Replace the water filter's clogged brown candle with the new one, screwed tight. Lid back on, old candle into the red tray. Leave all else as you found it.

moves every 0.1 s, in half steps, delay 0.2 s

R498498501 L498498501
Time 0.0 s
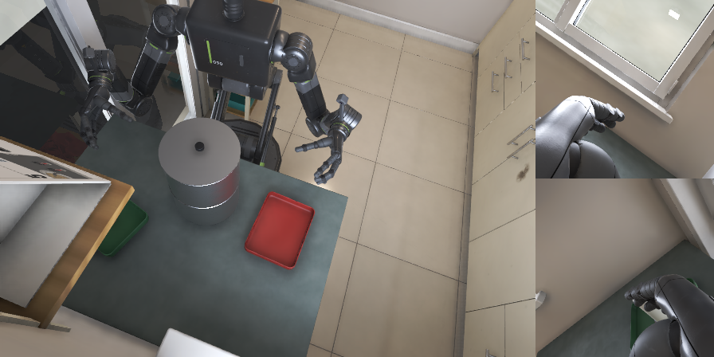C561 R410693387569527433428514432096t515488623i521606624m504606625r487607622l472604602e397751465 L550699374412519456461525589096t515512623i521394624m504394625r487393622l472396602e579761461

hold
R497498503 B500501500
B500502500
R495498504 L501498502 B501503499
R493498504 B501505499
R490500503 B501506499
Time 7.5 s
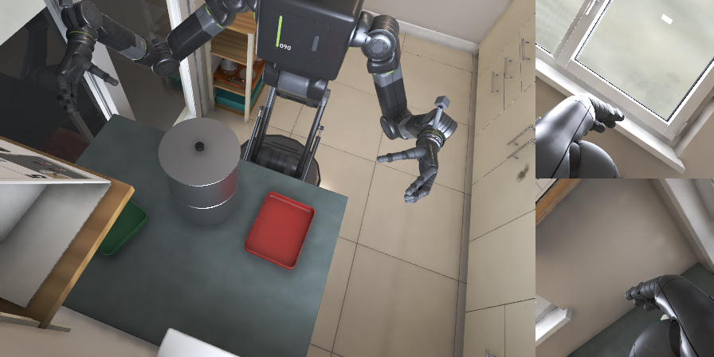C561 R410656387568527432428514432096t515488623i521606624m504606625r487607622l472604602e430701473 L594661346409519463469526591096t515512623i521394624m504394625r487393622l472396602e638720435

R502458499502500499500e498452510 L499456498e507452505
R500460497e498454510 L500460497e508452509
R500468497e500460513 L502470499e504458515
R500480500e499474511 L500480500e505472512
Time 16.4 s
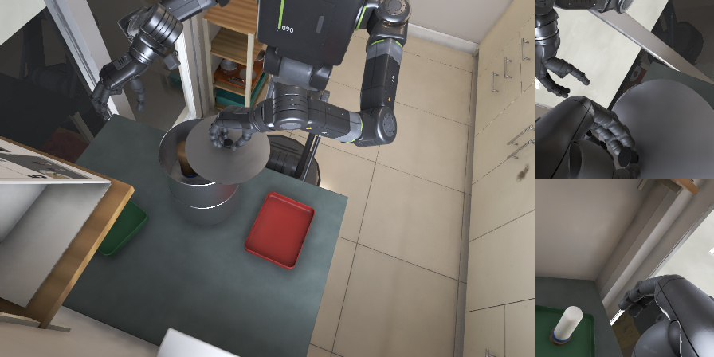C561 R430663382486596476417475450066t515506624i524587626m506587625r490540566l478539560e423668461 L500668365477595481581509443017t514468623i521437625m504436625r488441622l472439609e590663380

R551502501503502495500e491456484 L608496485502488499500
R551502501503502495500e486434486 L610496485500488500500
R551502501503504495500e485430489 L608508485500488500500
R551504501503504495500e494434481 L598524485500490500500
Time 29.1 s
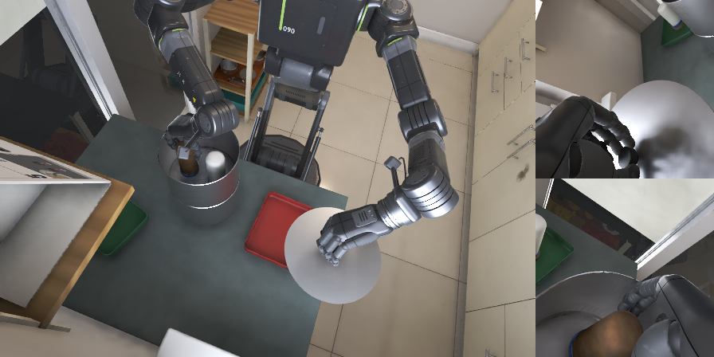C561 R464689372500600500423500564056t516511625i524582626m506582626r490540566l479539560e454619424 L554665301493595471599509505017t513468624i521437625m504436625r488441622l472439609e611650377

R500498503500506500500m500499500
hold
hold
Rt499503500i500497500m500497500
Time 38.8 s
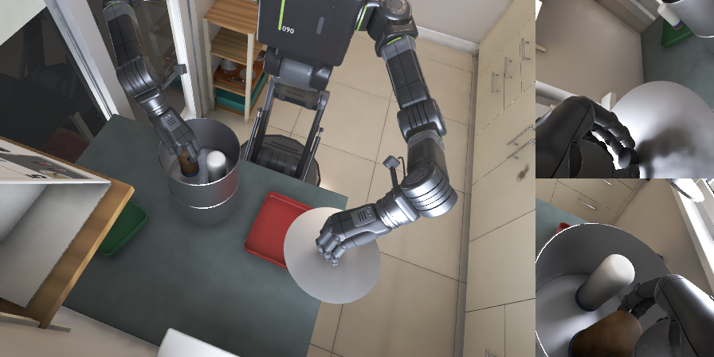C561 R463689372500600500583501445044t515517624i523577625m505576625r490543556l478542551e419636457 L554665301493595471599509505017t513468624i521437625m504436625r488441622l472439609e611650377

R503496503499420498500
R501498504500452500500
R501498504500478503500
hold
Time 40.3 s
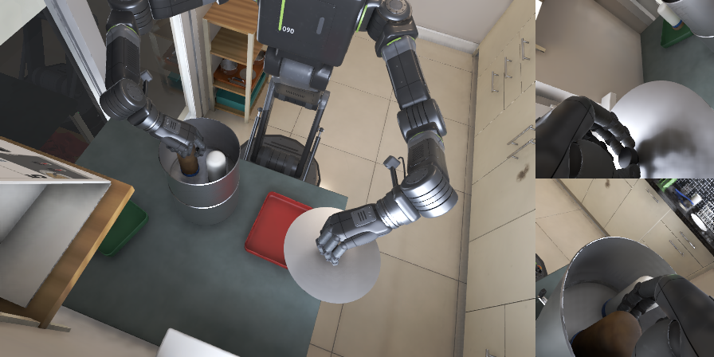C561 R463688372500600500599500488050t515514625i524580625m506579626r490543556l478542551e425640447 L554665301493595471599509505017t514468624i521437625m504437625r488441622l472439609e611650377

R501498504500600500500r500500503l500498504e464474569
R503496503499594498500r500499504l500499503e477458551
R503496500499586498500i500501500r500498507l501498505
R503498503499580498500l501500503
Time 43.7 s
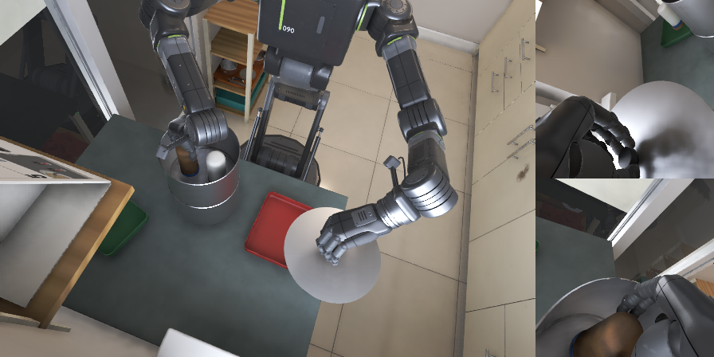C561 R464688372500600500434500576047t515516625i524578625m506579625r490540566l478539560e454620423 L554665301493595471599509505017t514468624i521437625m504436625r488441622l472439609e611650377

R498498504500406500500m500484496r500500497l501501497
R498496504500390500500i499484497m500484496r500500497
R497496503500388500500t501526494i499485498m500485497l500500498e452468546
R497496503500386500500t501524494i499487498m500487497r500500497l500500498
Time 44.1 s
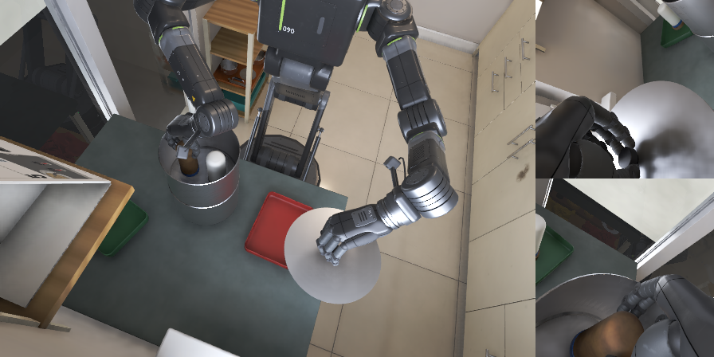C561 R464689372500600500406500534043t515518624i523577625m506577625r490540563l479540557e449614429 L554665301493595471599509505017t514468624i521437625m504436625r488441622l472439609e611650377

R500496503500386500500t501521495i499490498m500489497l500500498e440480562
R498498501499388498500t501517497i499493499m500492498r500501497l500501498
R498498501499388498500t500513498i499494500m500494499l500501498e433500575
R498496504499388498500t500512498i499495500r500501498l500501498
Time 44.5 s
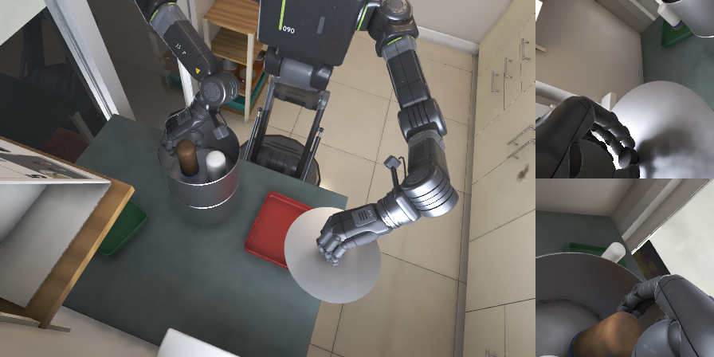C561 R464688372500600501411500455044t515517624i524576625m506576625r490540560l479540554e437610441 L554665301493595471599509505017t514468624i521437625m504436625r488441622l472439609e611650377

R498498504500390500500m500495499r500501498l500501498
R498498501500400500500t500512498e454518563
R498498501499412498500r500501499
R498498501500420497500t500514498i500494499m501494499r500501499
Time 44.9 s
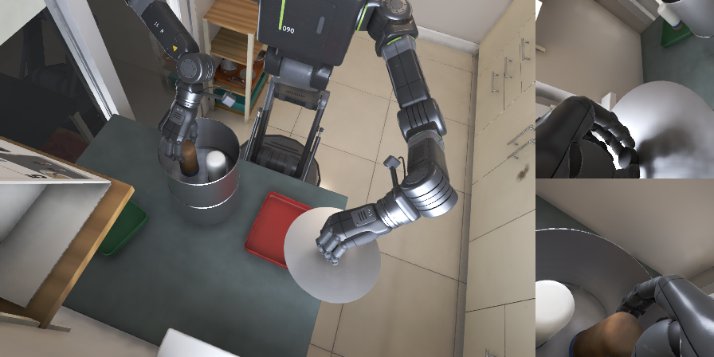C561 R464688372499600501469500405045t515517624i524576626m506577625r490542557l478542551e425613456 L554665301493595471599509505017t514468624i521437625m504436625r488441622l472439609e611650377

R498498501500426497500t500515498
R498498501499432498500i499493499m500493499e482540513
R500498500499434498500i499494499e480564507
R500498500500430500500e485580494
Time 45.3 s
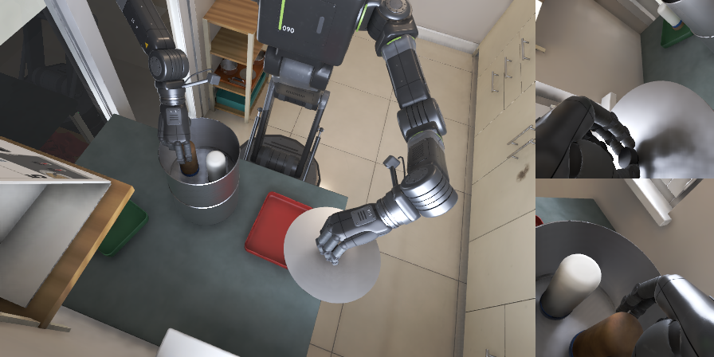C561 R464688372500600500525500403045t515516624i524576626m506576626r490543556l478542551e420617462 L554665301493595471599509505017t514468624i521437625m504436625r488441622l472439609e611650377

R498498501502424499500e491590487
R498496501502422499500t499514498m500495498e502584472
R498498501502412499500
R500498500502400499500
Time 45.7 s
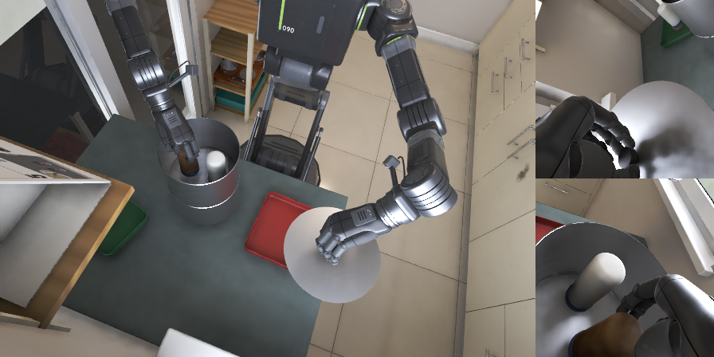C561 R464688372499600500568500427044t516517625i524576625m506576626r490543556l478542551e418634460 L554665301493595471599509505017t514468624i521437625m504436625r488441622l472439609e611650377

R501498502502404499500t498514498i499493499m500493499
R504496502502420499500t498515497i499492499m500492498
R504496502502450499500t498516497
Rt498515497
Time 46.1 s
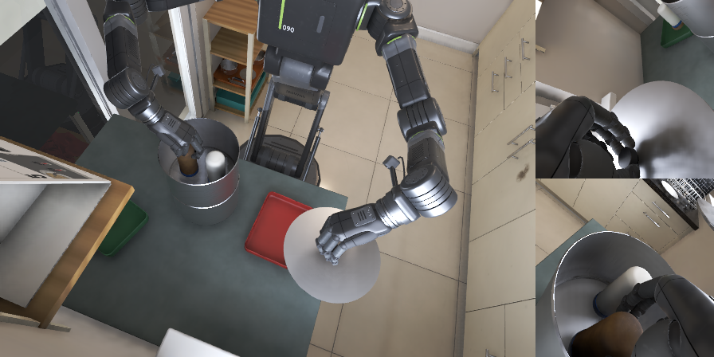C561 R463688372499600499598501483044t516517625i524576625m506577625r490543556l478542551e425640448 L554665301493595471599509505017t514468624i521437625m504436625r488441622l472439609e611650377

R503496503502494499500i499493499m500493499
hold
hold
Rt500509499i500496500m500496499
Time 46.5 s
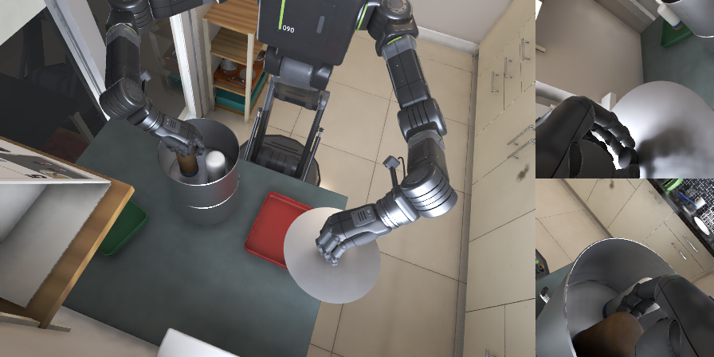C561 R463688372500600499600500499044t515517624i524576625m506577626r490543556l478542551e427640445 L554665301493595471599509505017t514468624i521437625m504436625r488441622l472439609e611650377

Rt500502500i500499500m500499500
Rt500499500i500501500m500501500
R503498503501504502500t500499500i500502500m500502500
R503498503500514500500t500499500i500503500m500503500
R500498503500530500500t500499500i500503500m500503500e484492524
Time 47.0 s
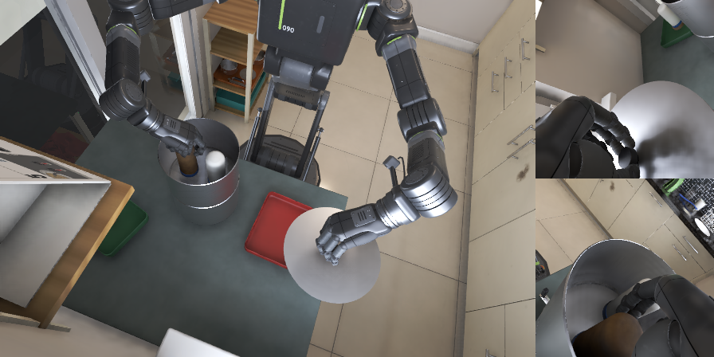C561 R463688372500600500600500498048t515514625i524577626m506578626r490543556l478542551e427640445 L554665301493595471599509505017t514468624i521437625m504436625r488441622l472439609e611650377

R500498503500564500500t500497500i500504500m500503500r500499502l500499502
R500498503500594500500r500499504l501498503
R500496506500600500500t500499500r500497505l501498506e466472568
R501496504499594498500r500499506l500499504
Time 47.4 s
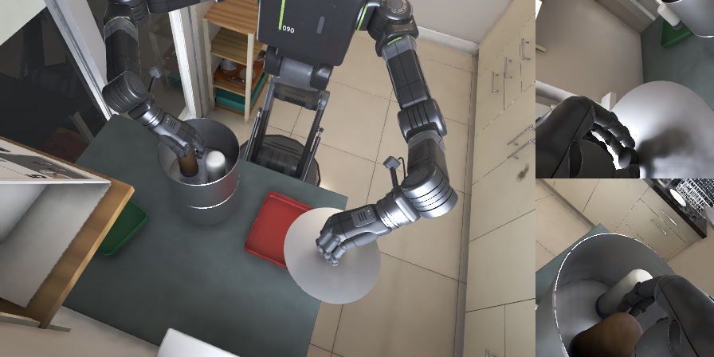C561 R463688372499600500591501458055t515511625i524581626m506581626r490542558l478541553e421638454 L554665301493596471599509505017t514468624i521437625m504436625r488441622l472439609e611650377

R501496502497588500500l500500502e485456539
R503500500499582498500r500501503l500500502
R503498503500576500500r500500502
R503498503500576500500r500500502e508466494
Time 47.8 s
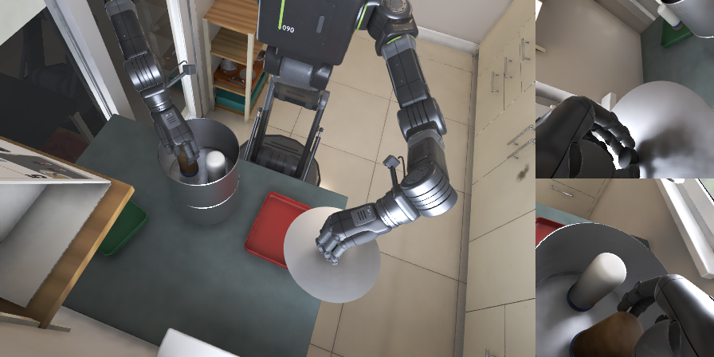C561 R463688372500600500549500413055t515512625i524582626m506582626r490541564l478540557e417630463 L554665301493595471599509505017t514468624i521437625m504436625r488441622l472439609e611650377

R503498503500578500500l501500501
R501496502500578500500
R501496502500588500500l500500501e523486457
R500496500500600500500
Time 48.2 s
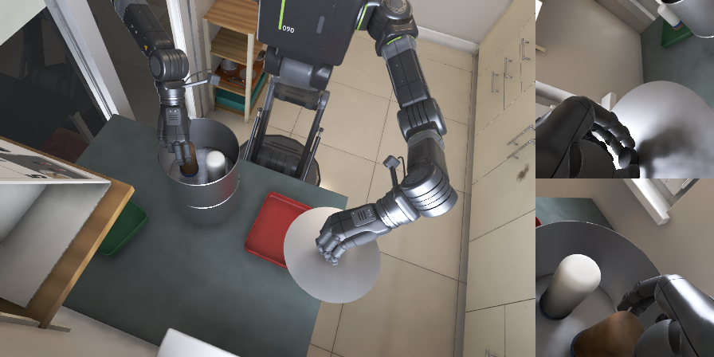C561 R463688373500600501497501400055t515512625i524582626m506582626r490541566l479539559e419625461 L554665301493595471599509505017t514468624i521437625m504436625r488441622l472439609e611650377

R501498502498610501500e549484422
R501498502501616502500
R501498502501616502500e567490412
R501498502501616502500
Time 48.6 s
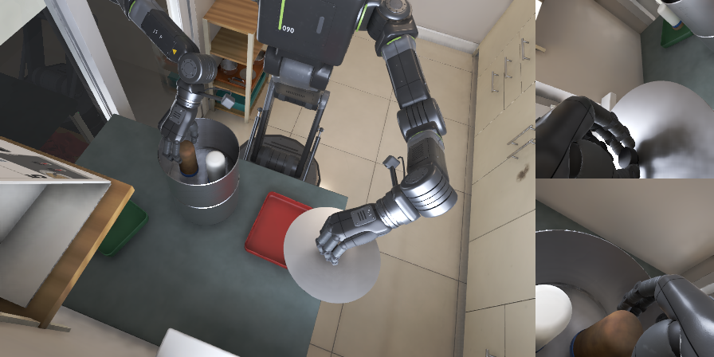C561 R463688372500600499430500428055t515512625i524582626m506582626r490541566l478539559e427622447 L554665301493595471599509505017t514468624i521437625m504436625r488441622l472439609e611650377

R500498503501616502500e572510421
R501500504503616500500e576490433
R501500504503616500500e583474440
R500498506500616500500e579476448
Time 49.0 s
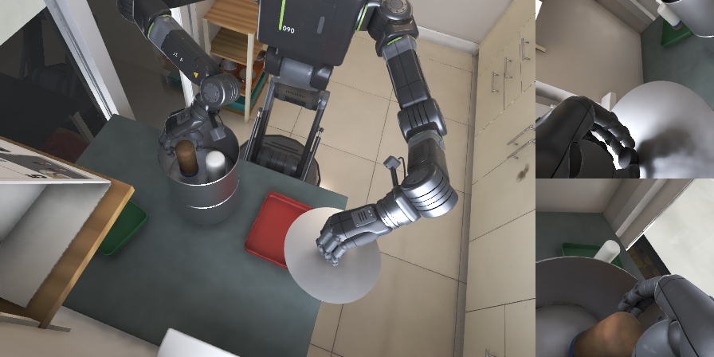C561 R464688372500600500400500501055t515512625i524582626m506581626r490541566l478539559e441622432 L554665301493595471599509505017t514468624i521437625m504436625r488441622l472439609e611650377

R500498506500604500500e564490461
R498496504500588500500
R498496501500560500500
hold
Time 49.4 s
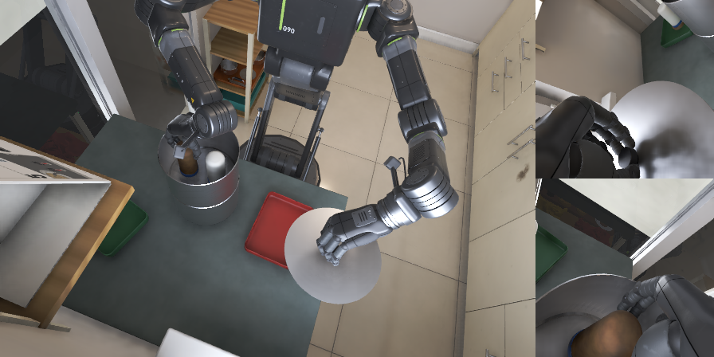C561 R464688372499600500427500568055t515512625i524582626m506581626r490541566l478539559e454619424 L554665301493595471599509505017t514468624i521437625m504436625r488441622l472439609e611650377

R498500504499506498500
hold
hold
R500498503t500503500i499497500m500497500
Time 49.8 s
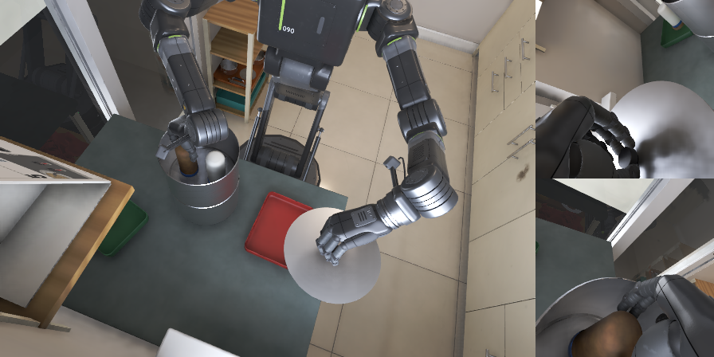C561 R464688372500600500436500576055t515512625i524582626m506582626r490541566l478539559e454620423 L554665301493595471599509505017t514468624i521437625m504436625r488441622l472439609e611650377

Rt500505500i499495500m500494500
Ri500495500
R500498503500498500500t500505500i500495500m500494500
R500498503500486500500t501500500i500499500m500498500
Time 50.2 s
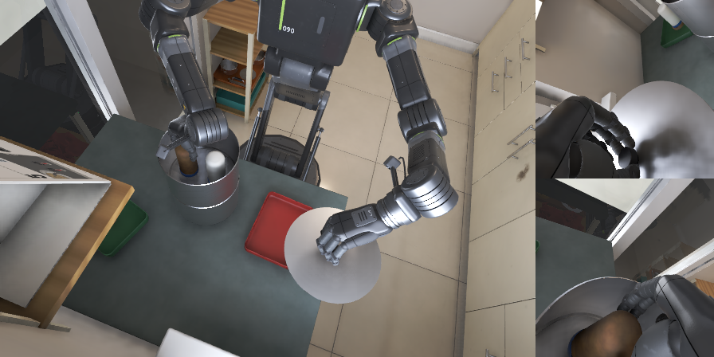C561 R464688372500600500435500576048t515515625i524579626m506577626r490541566l478539559e454620423 L554665301493595471599509505017t514468624i521437625m504436625r488441622l472439609e611650377

R500498503500468500500t501512498i499494499m500494498r500500499l501500499
R498498501500436500500t501524495i499488498m500488496r500500497l501500497e487472516
R498498501500406500500t502531492i499483497m500484495
R500496503500390500500r500500497l501500497
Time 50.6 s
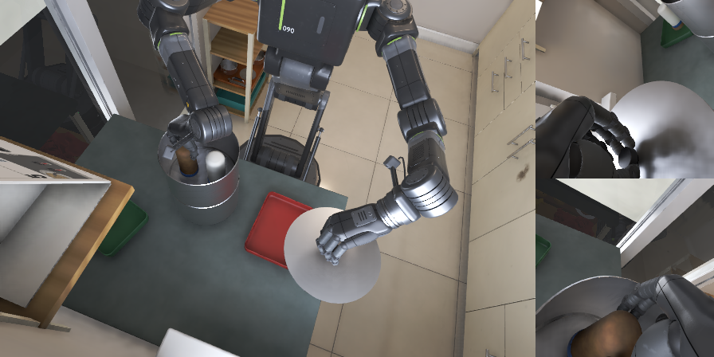C561 R464688372500600500419500559044t515517624i523577626m506576626r490541565l479539558e453618425 L554665301493595471599509505017t514468624i521437625m504436625r488441622l472439609e611650377

R498496504500386500500t503531491i498482496m500483494r500500497e451468547
R500496503499386498500l500500498
R500496503499388498500t503530492m500483495r500500497l500500498e440480562
R501496502500388500500t502529492m500484495l500500498
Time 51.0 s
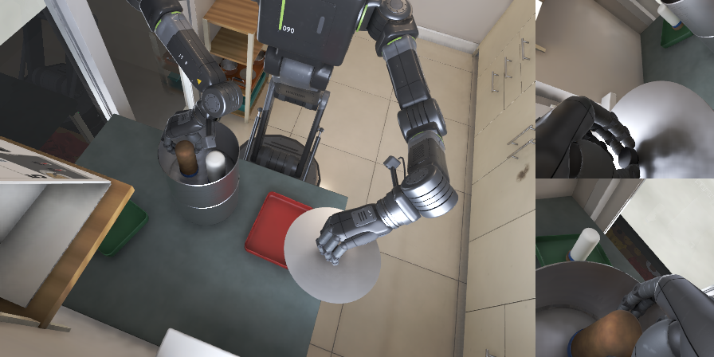C561 R463688372500600500401500483043t515518624i524577625m506575625r491540561l479540555e443611434 L554665301493595471599509505017t514468624i521437625m504436625r488441622l472439609e611650377

R501496502500388500500t502527493i499484497m500485496r500501497l500501498e434500574
R503496503499386498500t502525494i499485497m500486496l500501498
R503496503499388498500t502524494i499486497r499501498e441518576
R503496503500398500500t502523495m500487497l500501499
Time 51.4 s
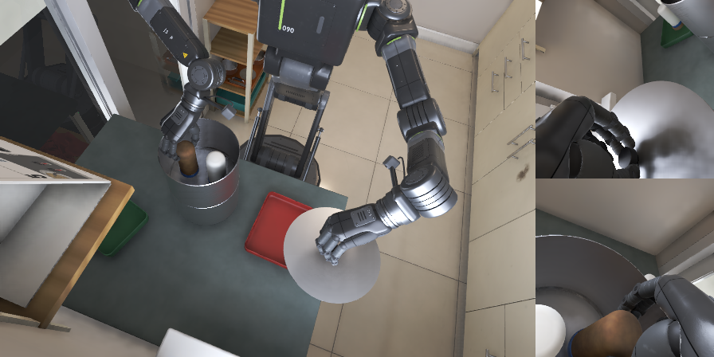C561 R463688372500600500443500418043t515518624i524577625m506575625r491541558l479540552e429611449 L554665301493596471599509505017t514468624i521437625m504436625r488441622l472439609e611650377

R501496504500412500500t502522495i499487498r499501499
R501496504499420498500l500501499e479514534
R503496503500426497500m500488496r500502499
R501496502499432498500e482540513
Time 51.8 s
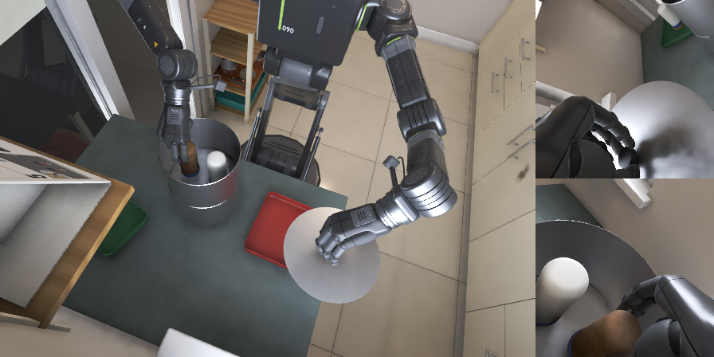C561 R463688372499600500506500400043t515518624i524577625m506576626r490542556l478542551e422614460 L554665301493595471599509505017t514468624i521437625m504436625r488441622l472439609e611650377

R501496502499432498500e478570505 Lt502486496i500509497
R503496503500430500500e482588497
R503496503500424500500t502524494i498486497m500487496e493590482
R503496503500422500500e504580471
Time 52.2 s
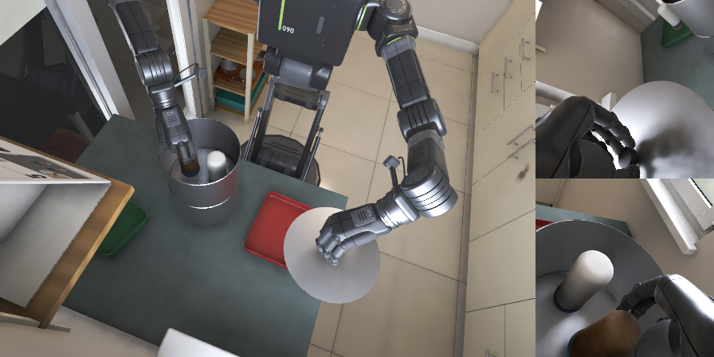C561 R463688372499600500552500415044t515517624i524577625m506575625r490543556l478542551e418626462 L554665301493595471599509505017t514469624i521438625m504437625r488441622l472439609e611650377

R500496503500424500500
R501496502500430500500t502526494
R501494502499454498500t502527494
R501492502500480500500m500487496
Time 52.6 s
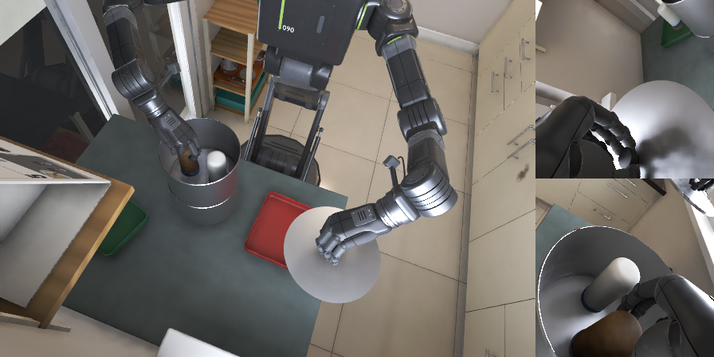C561 R463688372500600500588500452043t515517624i524576625m506575625r490543556l478542551e420638456 L554665301493595471599509505017t514469624i522438625m504437625r488441622l472439609e611650377

R500488503
R501488504
hold
R501492502
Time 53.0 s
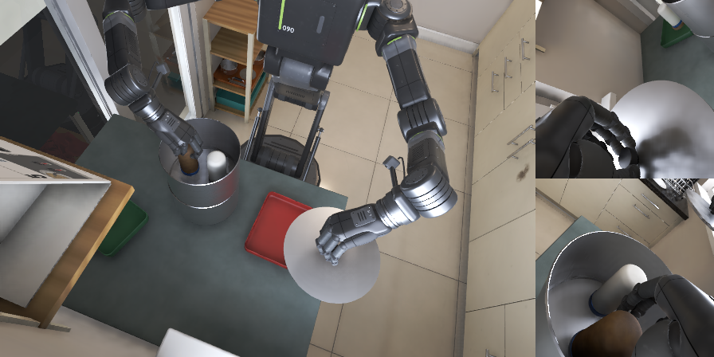C561 R463687372500600500592500460043t515517624i524576625m506575625r490543556l478542551e421638454 L554665301493595471599509505017t514469624i522438625m504437625r488441622l472439609e611650377

R500494500
hold
hold
hold
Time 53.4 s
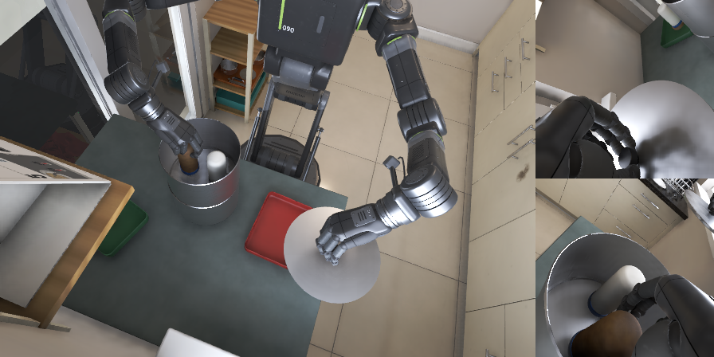C561 R463686372500600500592500460043t515517624i524576625m506575625r490543556l478542551e421638454 L554665301493595471599509505017t514469624i522438625m504437625r488441622l472439609e611650377

hold
hold
R503496503
hold
hold
R501496502
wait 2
R503480503
R503460503500504500500
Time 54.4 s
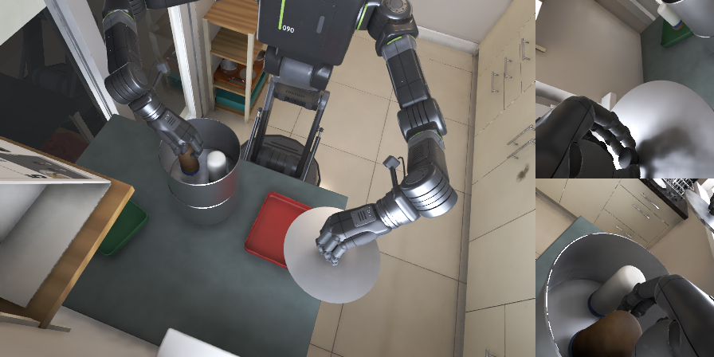C561 R464686372500600500592500460043t515517624i524576625m506575625r490543556l478542551e421638454 L554665301493595471599509505017t514469624i522438625m504437625r488441622l472439609e611650377

R501426502500514500500
R500402503500524500500t502526494m500489498e498454510
R501386504500528500500e499444514
R504386505500528500500t502525494m501490497e502446512
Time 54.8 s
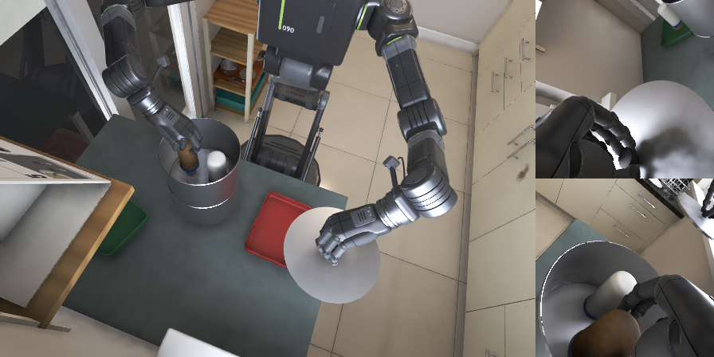C561 R464676372500600500589500454043t515518624i524577625m506574625r490543556l478542551e421632455 L554665301493595471599509505017t514469624i522438625m504437625r488441622l472439609e611650377

R513388497498528501500t502524495e508448504
R527396488497526503500t502523495i498487498e516448491
R557426475495520504500t502522495m500491497e528454471
R585460462492510506500e538464452
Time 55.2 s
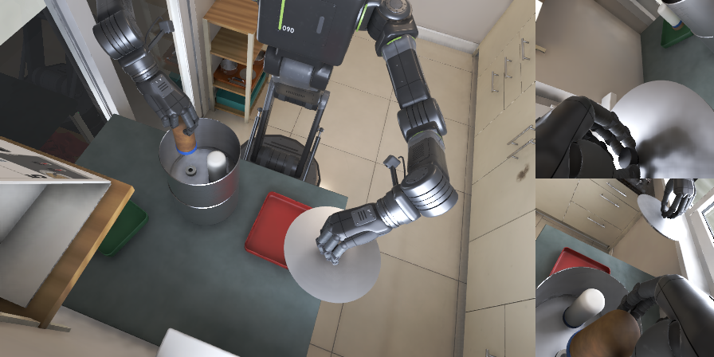C561 R465654372499600499578500437043t514517624i524576625m507574625r490543556l478542551e422621456 L554665301493595471599509505017t514469624i522438625m504437625r488441622l472439609e611650377

R603488455491504508500e548472439
R606494452491500508500e553476436
R603500455491500508500t503523495e558480438 Lt503485495
R603498455491500508500e565478437
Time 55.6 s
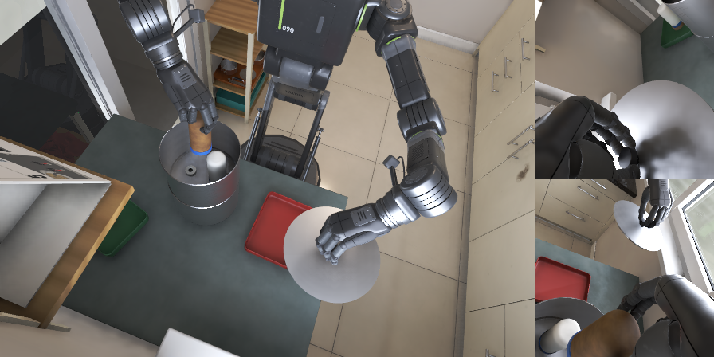C561 R482647363495600495573500432043t514517624i524577625m506574625r490543556l478542551e431614446 L554665301493595471599509505017t514469624i522438625m504437625r488441622l472439609e611650377

R602502456491500508500e569484439
R600508457489500509500e573484444
R594530459488500510500e569494449
R582550464485500510500e562502455
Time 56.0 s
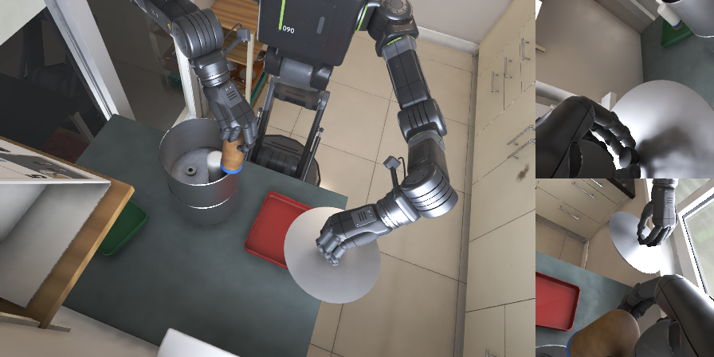C561 R503648353489599489573501432043t515517624i524577625m506574625r490543556l478542551e445610433 L554665301493595471599509505017t515468624i522437625m504437625r488441622l472439609e611650377

R562578474485500510500
R541596484486500512500
R525608492486500512500
R522610495486500512500e522536476
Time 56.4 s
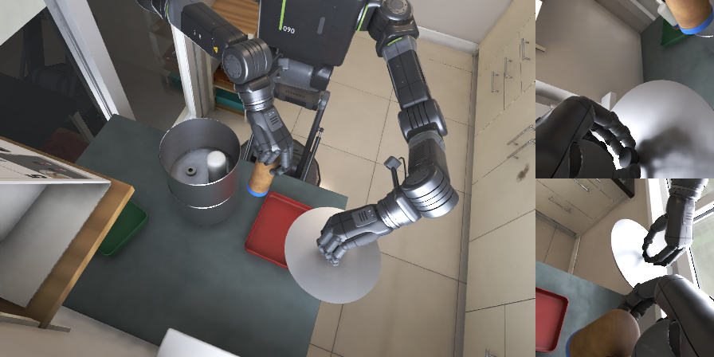C561 R518660345481596481573501432043t516517624i524577625m506574625r490543556l478542551e455613425 L554665301493595471599509505017t515468624i522437625m504437625r488441622l472439609e611650377

R519610494486500512500e526538475
R522608495486500512500e531542474
R520610496486500512500e531554474
R520608496488498510500e533562474
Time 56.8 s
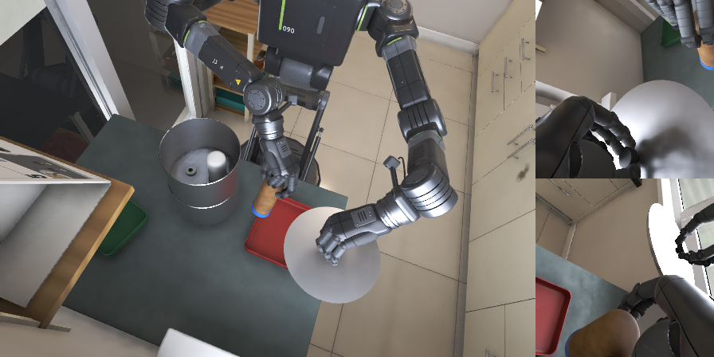C561 R523683342473592472573501431043t516517624i524577625m506574625r490543556l478542551e460620420 L554665301493595471599509505017t515468624i522437625m504437625r488441622l472439609e611650377

R519610494488500510500t501524494e539570475
R519604494488500510500
R517594496488500510500
R513574497489500509500 Lt501486496
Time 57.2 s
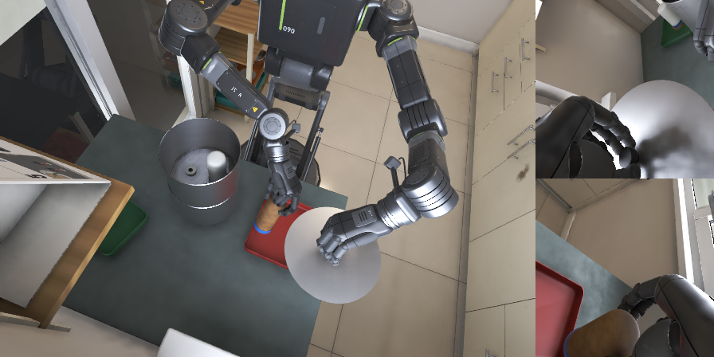C561 R527706340467587465573500432043t516518624i524577625m506574625r490543556l478542551e467634415 L554665301493595471599509505017t515468624i522437625m504437625r488441622l472439609e611650377

R509550498492500506500
R506530500495500504500
R501512502
R498502504497500500500
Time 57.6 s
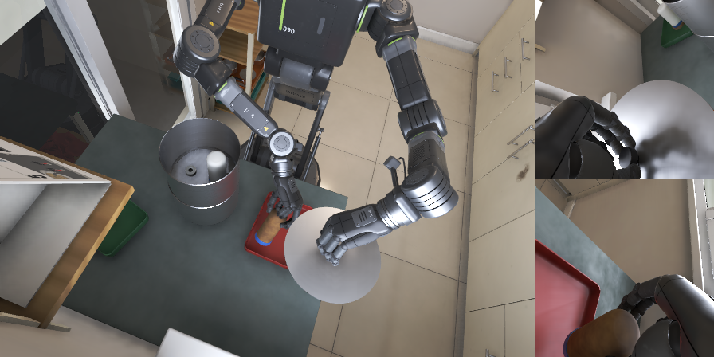C561 R530720338462583460573501432043t516518624i524577625m506574625r490543556l478542551e472644414 L554665301493595471599509505017t514469624i522438625m504437625r488441622l472439609e611650377

hold
hold
hold
hold
